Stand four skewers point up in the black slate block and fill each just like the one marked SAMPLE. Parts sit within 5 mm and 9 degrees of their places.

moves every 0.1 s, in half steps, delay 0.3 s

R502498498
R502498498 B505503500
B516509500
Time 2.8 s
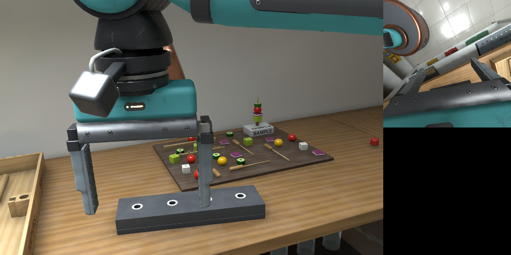C518 R487548327500600500400500496110

B529516500
B537521500
B536521500
B526515500
B512507500
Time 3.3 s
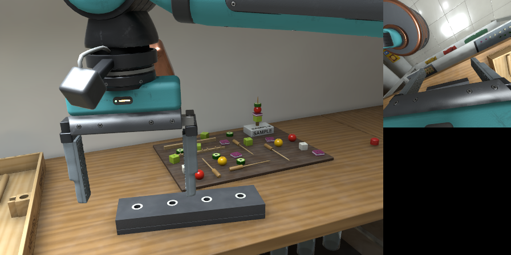C518 R480548338500600500400500496110

hold
hold
hold
hold
hold
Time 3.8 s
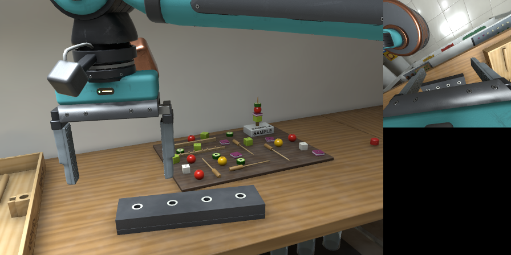C518 R476547344500600500400500496110

hold
R508500521498498500500
R516504546496496499500
R523514579494494499500
R529524600493492497500
R533532618493490497500
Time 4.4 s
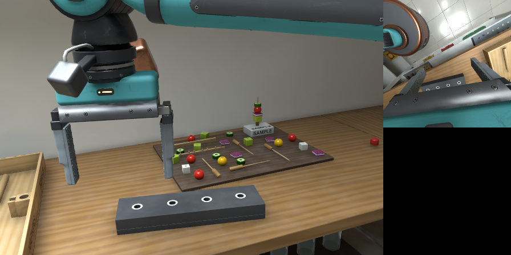C518 R476548346500600500400500495110

R537534627493490497500
R538536633493492497500
R538538635494492499500
R538540635494492499500
R538540633496492499500
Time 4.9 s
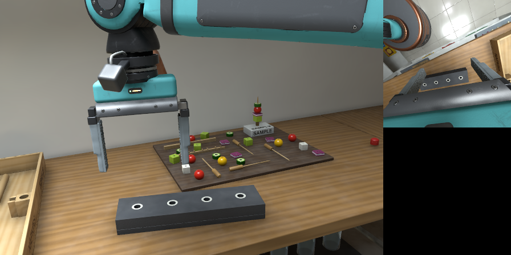C518 R482554369502600494401501489110

R538542633495492497500
R538542633495492497460
R538542635493492497460
R538542635494492499460
R538544633494492499460
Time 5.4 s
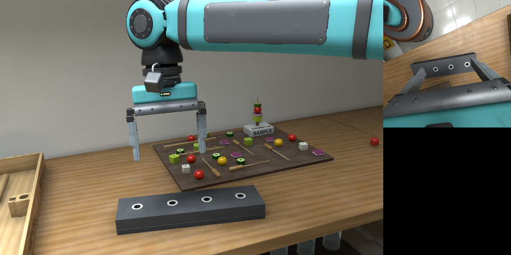C518 R490564400504599488402502483102

R538544631496492499460
R538548631496490499475
R536548631494490499500
R536550631494492499500
R535552630493492497500
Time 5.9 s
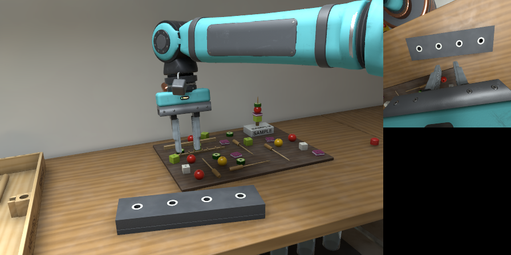C518 R497572425505598483403501477016

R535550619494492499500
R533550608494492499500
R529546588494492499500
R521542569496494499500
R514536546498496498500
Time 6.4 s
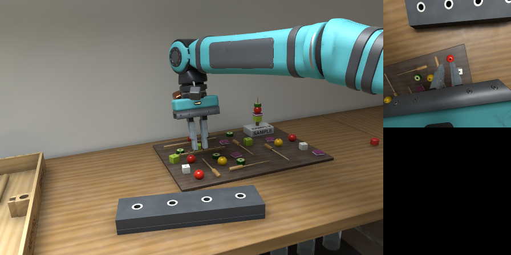C518 R504583452507597478404500471016

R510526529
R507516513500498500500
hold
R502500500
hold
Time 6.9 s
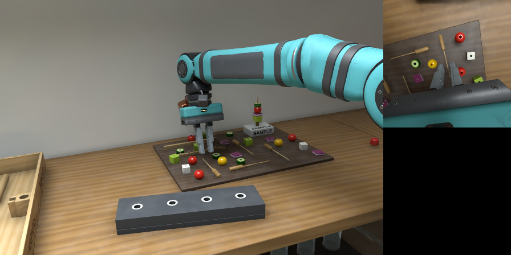C518 R507592464509597476405500468016

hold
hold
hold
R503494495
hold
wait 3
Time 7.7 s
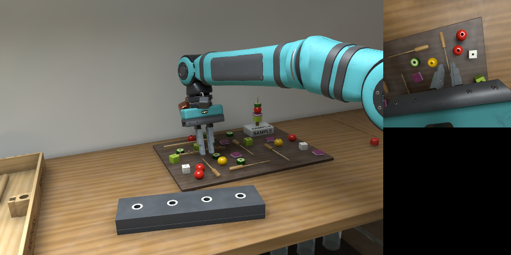C518 R507592464509597476406500467016

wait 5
R502510500
R502526500
R502536500
R502538498
R502528498
R502518498
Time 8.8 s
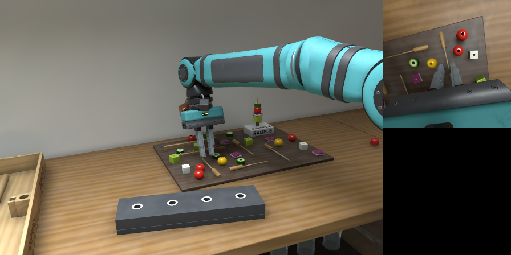C518 R507596464509597476406500467016

hold
R502504500
hold
R502498498500500500490
hold
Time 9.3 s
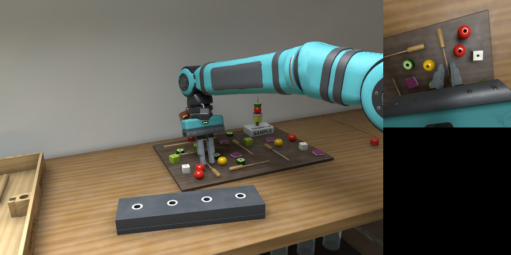C518 R507600464509597476406500467016

hold
hold
hold
hold
R502476498
R503454495505500503500
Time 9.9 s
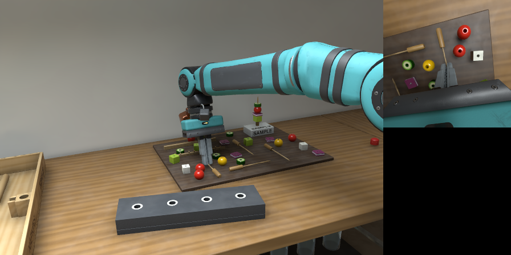C518 R507600464509597476406500467003

R506440489516500507500
R508440480527500511500
R510444471538500515500
R511450465543498518500
R512454461544498517500
R513458456544498517500
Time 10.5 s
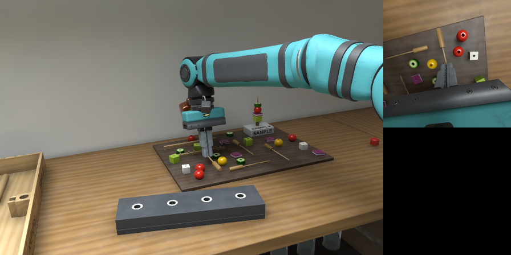C518 R508592462505599485406500467003

R513462454546500517500
R516464452547500519500
R516466450547498519500
R516468448545498519500
R517468445544498517500
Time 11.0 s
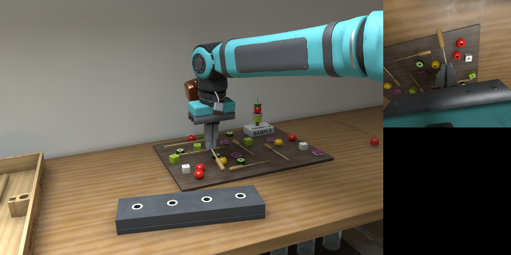C518 R510583454493598517406499466003

R517470443544498517500
R519470443546500517500
R519472443546500517500
R518472441544500517500
R518474439544498517500
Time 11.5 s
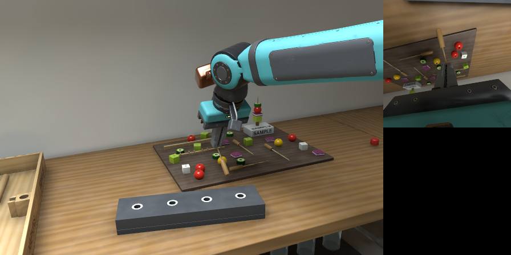C518 R514577442480584550406499465003

R519476437544498517500
R521478434544498517500
R521480432544498517500
R521482432544498517500
R519486433542498516500
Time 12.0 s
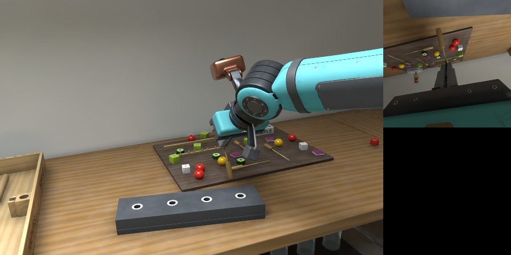C518 R517572432472563572407499464003

R518490437538498515500
R514494442533498511500
R514498448527500511500
R512502459
R510504467
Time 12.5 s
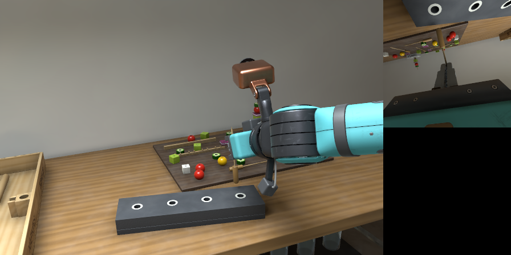C518 R521569417465533588407500463003

R506504480
R504502489
hold
hold
hold
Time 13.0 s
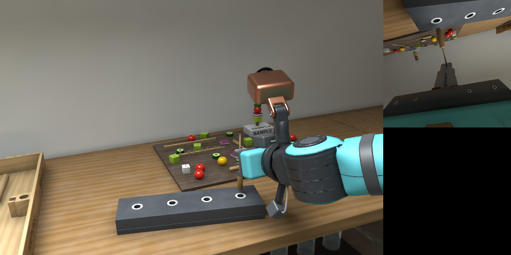C518 R523570411464526590407500463003

hold
hold
hold
R499498496
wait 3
R500504498
R500510498502500500500
R500516498
R500520498
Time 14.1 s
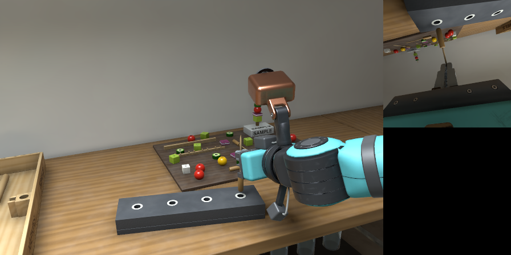C518 R523571411464526590407500463003

R500524498
R500528498
R502530498
R502528498
R500520498
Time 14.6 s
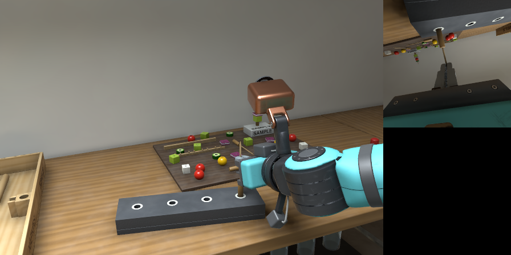C518 R523576411464525590407500463003

R500512498500500500496
hold
hold
hold
hold
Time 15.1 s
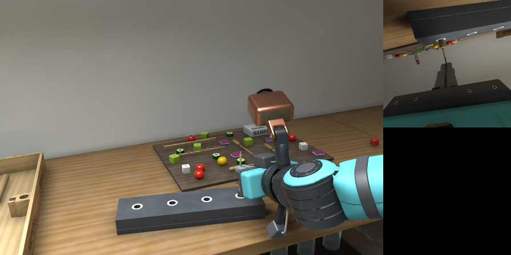C518 R523580411464525590407500463002

hold
R500500498500500500514
hold
hold
hold
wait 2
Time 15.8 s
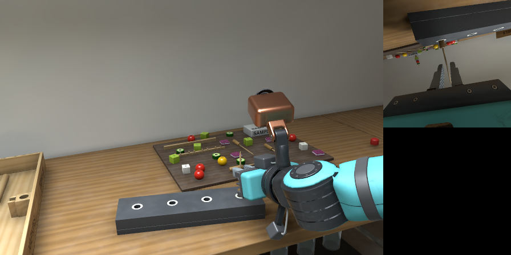C518 R523580411464525590407500463016

R508488480
R519480465498500498500
R542478477493500497500
R561484508487500495500
R570494553482500493500
R569500584480502492500
R562504603480502494500
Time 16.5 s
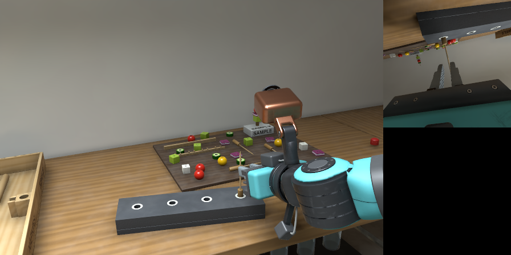C518 R530577409465530589407500463016

R559508614482502493500
R559510618482502493500
R558512623484502493500
R556512623484504493500
R556514623484504493500
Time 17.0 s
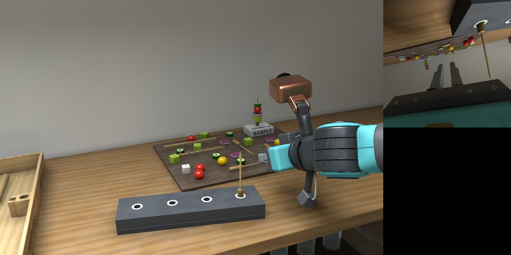C518 R542579429467543584407499464016

R556516623484504493500
R556520623484502493500
R553524616484502493500
R548526604484502493500
R540528586487502495500
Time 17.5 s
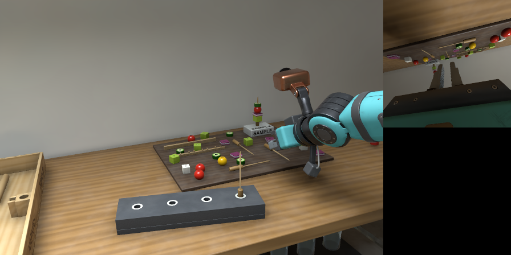C518 R554583457471556578406500465016

R533530569489502494500
R522528546491502496500
R514526526
R506516511
hold
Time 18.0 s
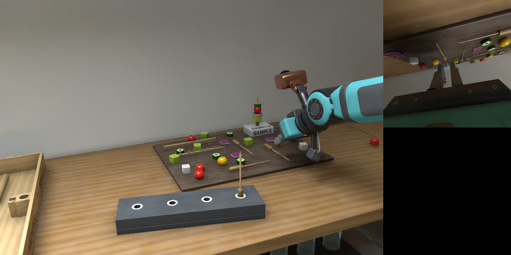C518 R561589472474564573406500466016

hold
hold
hold
R502512498
R502524498
R502534498
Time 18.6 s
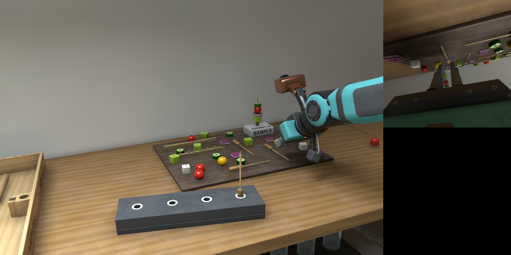C518 R561591474475564572406500467016

R500534498
R500528498
R500518498
hold
R502504498
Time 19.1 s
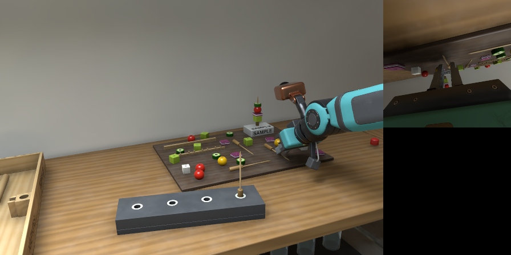C518 R561598474475564572406500467016

hold
R502500500500500500490
hold
hold
hold
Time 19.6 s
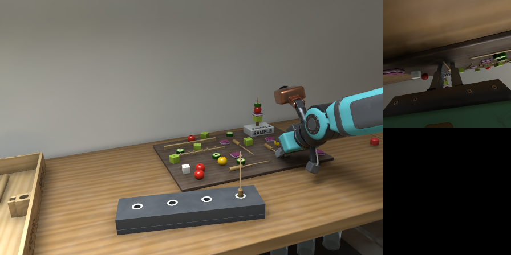C518 R561599474475564572406500467003

hold
hold
R497474495
R492454491496500501500
R481440479485504505500
R469440468473506508500
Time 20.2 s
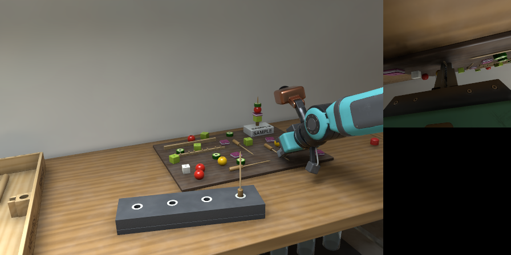C518 R561599474475564572406500467003

R452444455463508510500
R440446447457508511500
R432450441455510509500
R429452435453510510500
R424456432453512510500
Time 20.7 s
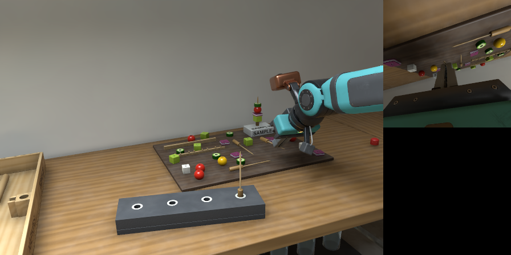C518 R554587467474576560405490472003

R422458429453512508500
R419460427453512508500
R419462427452512506500
R419464425452512506500
R419464425454514504500
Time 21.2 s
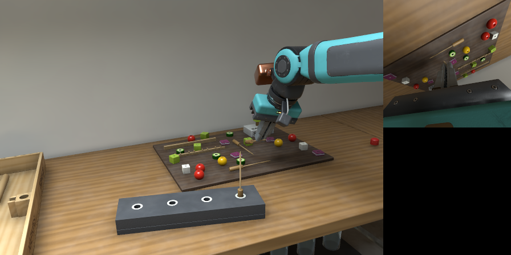C518 R537578452473591532404475488003

R417466425454514504500
R417466425453514502500
R417468425451514500500
R417472425451514500500
R419472425451514500500
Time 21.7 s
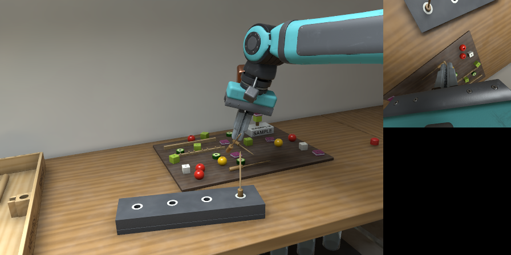C518 R522572439472596507404472505003

R421474425453512498500
R423476426453512498500
R424480428452512496500
R426486432452514494500
R429490435452512494500
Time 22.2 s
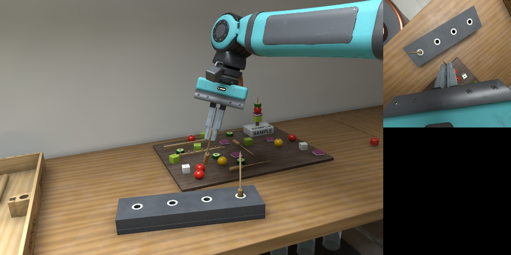C518 R505566424473594477405478523003

R437498442456512493500
R447502450460510494500
R459510460466508493500
R469516470471506496500
R481522479481504496500
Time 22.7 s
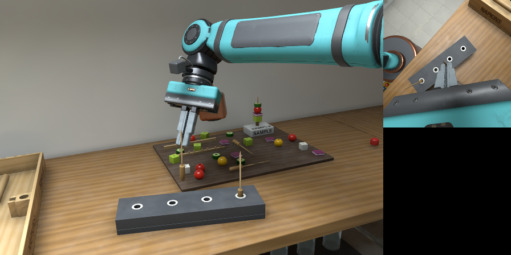C518 R491565411474583451407493536003

R489522488
R496516493
hold
hold
hold
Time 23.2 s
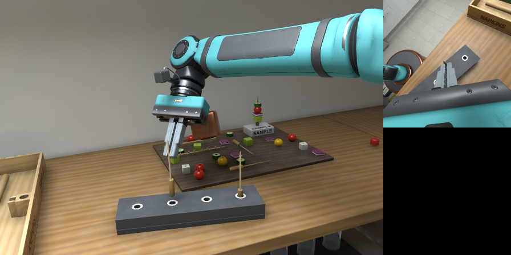C518 R486569407475577441408500539003

hold
hold
hold
R504496499
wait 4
R502504498
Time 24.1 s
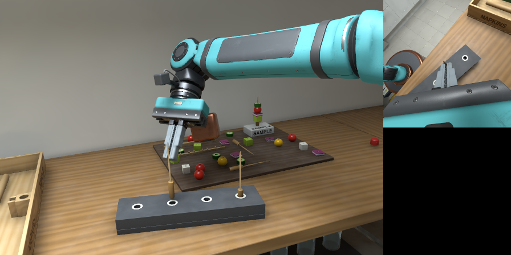C518 R486570407475577441408500539003

R502510498498500500500
R502516498
R504518499
R504524499
R504526497
R502528498
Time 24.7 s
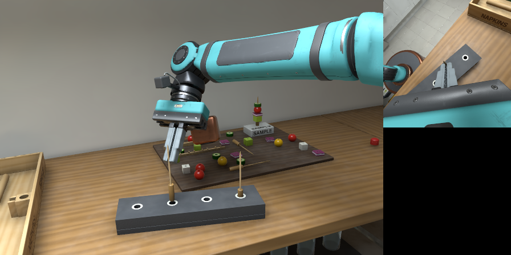C518 R486572407475576440408500539003

R502524498
R502518498
R502512500
hold
hold
